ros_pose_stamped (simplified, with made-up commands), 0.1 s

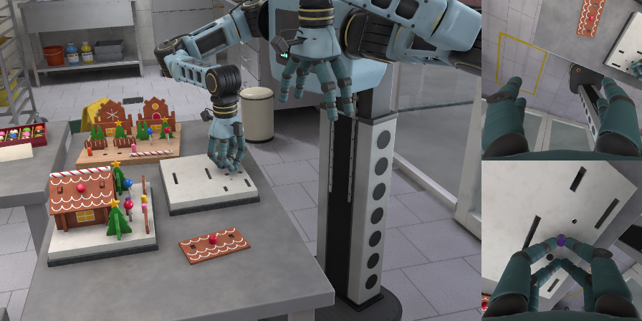R 337 -14 50, -1 -1 -100, -98 -18 1, 6, tips 19 -12 131, 19 11 131, -19 5 130, -19 -7 130. L 358 329 300, 0 0 -100, 0 -100 0, 112, tips 19 66 131, 19 -66 131, -19 -66 131, -19 66 131. Base. Camera 916 945 563, -49 -77 -41, -83 56 -4
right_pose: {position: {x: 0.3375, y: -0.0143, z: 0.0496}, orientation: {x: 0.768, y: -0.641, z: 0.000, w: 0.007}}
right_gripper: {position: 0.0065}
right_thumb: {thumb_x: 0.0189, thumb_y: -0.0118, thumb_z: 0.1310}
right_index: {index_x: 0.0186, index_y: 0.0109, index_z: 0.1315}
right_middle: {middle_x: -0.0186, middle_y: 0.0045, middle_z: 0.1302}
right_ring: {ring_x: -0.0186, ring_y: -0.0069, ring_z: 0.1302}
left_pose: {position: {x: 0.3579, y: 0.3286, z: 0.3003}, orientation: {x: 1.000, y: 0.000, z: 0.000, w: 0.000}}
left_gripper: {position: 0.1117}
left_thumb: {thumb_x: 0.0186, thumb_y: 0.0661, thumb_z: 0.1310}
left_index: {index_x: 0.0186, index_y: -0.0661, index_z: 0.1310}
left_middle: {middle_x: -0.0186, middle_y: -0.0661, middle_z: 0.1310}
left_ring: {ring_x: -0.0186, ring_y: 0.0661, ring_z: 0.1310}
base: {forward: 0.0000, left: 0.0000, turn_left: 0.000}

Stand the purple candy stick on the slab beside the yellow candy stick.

right_pose: {position: {x: 0.3375, y: -0.0144, z: 0.0496}, orientation: {x: 0.768, y: -0.641, z: 0.000, w: 0.007}}
right_gripper: {position: 0.0000}
right_thumb: {thumb_x: 0.0189, thumb_y: -0.0093, thumb_z: 0.1300}
right_index: {index_x: 0.0186, index_y: 0.0079, index_z: 0.1300}
right_middle: {middle_x: -0.0186, middle_y: 0.0010, middle_z: 0.1287}
right_ring: {ring_x: -0.0186, ring_y: -0.0044, ring_z: 0.1287}
left_pose: {position: {x: 0.3579, y: 0.3285, z: 0.3003}, orientation: {x: 1.000, y: 0.000, z: 0.000, w: 0.000}}
base: {forward: 0.0000, left: 0.0001, turn_left: 0.000}
